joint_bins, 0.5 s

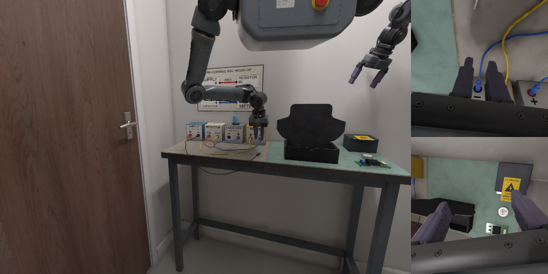R joints 39 124 -67 136 -31 7 -67, 288 -457 348, 37 20 -91, 1 -98 -21, 94. L joints 23 22 -66 102 -60 -69 104, 327 13 79, 26 -11 -96, 40 92 0, 22. Torso joints 714. Base. Camera -731 231 324, 97 7 -22, 7 -100 -3

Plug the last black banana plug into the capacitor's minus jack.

128 128 128 128 128 128 128 255 130 162 74 169 177 125 110 60 128 128 128 128
